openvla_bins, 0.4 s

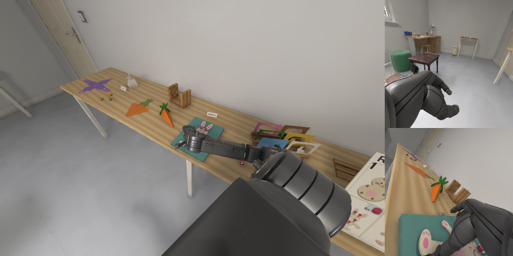R -40 44 743, -14 40 90, -18 -91 38, 61, tips 12 -11 103, 13 89 104, 6 36 62, -8 34 56, -18 33 50. L -539 483 352, -4 -2 100, 100 -3 3, 14, tips 12 -20 105, 13 -58 105, 6 -37 62, -8 -34 55, -18 -33 50. Base. Head -40 46. Camera 608, 0 -69 -72

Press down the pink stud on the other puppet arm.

129 121 117 128 128 128 191 128 128 128 128 128 128 128 128 128 128 128 128 128 128 128 128 128 128 128 128 128 45 128 128 128 128 128 128 128 128 128 128 128 128 128 128 128 128 128 128 128 128
